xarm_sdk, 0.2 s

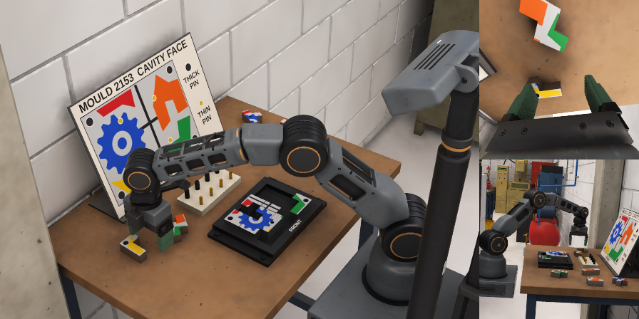R 526 308 60, 0 -1 -100, -100 2 0, 80. Base. Camera -335 1098 1165, 48 -63 -62, -80 -60 -2
arm.set_servo_cartesian([525.9, 308.3, 60.1, -180.0, -0.3, -91.4])
arm.set_gripper_position(725)
base.move(0.0, 0.0, 0.0)

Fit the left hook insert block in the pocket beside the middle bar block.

arm.set_servo_cartesian([553.1, 343.6, 51.0, -179.6, 0.0, -91.6])
base.move(0.2, 0.0, 0.0)
